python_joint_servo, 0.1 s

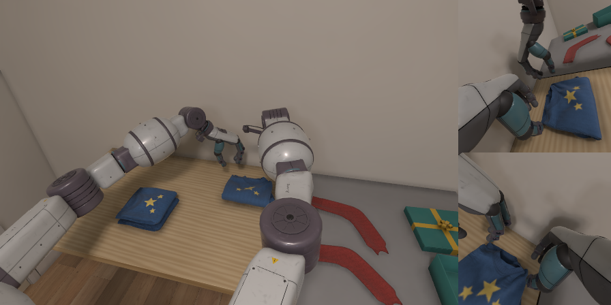R joints 132 9 -94 34 88 -67 17, 1061 -68 109, -18 -3 -98, 97 16 -18, 39, tips 21 28 153, 30 87 154, 6 88 154. L joints 120 22 -67 51 89 -64 -22, 1029 89 111, 3 -7 -100, -69 72 -7, 38, tips 21 -29 153, 30 -87 155, 6 -87 155. Torso joints 271. Camera 226 -302 752, 75 37 -56, 42 -91 -4
right.servo_j([2.308, 0.163, -1.642, 0.597, 1.544, -1.171, 0.289])
right.gripper.move(0.039)
right.move_thumb(0.021, 0.028, 0.153)
right.move_index(0.030, 0.087, 0.154)
right.move_middle(0.006, 0.088, 0.154)
left.servo_j([2.100, 0.391, -1.175, 0.897, 1.553, -1.118, -0.387])
left.gripper.move(0.038)
left.move_thumb(0.021, -0.029, 0.153)
left.move_index(0.030, -0.087, 0.155)
left.move_middle(0.006, -0.087, 0.155)
torso.move(0.271)

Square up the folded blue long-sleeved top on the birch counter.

right.servo_j([2.319, 0.176, -1.658, 0.634, 1.519, -1.181, 0.388])
right.gripper.move(0.042)
right.move_thumb(0.021, 0.027, 0.153)
right.move_index(0.030, 0.089, 0.154)
right.move_middle(0.006, 0.089, 0.154)
left.servo_j([2.079, 0.407, -1.124, 0.893, 1.648, -1.143, -0.571])
left.gripper.move(0.041)
left.move_thumb(0.021, -0.027, 0.153)
left.move_index(0.030, -0.089, 0.155)
left.move_middle(0.006, -0.089, 0.155)
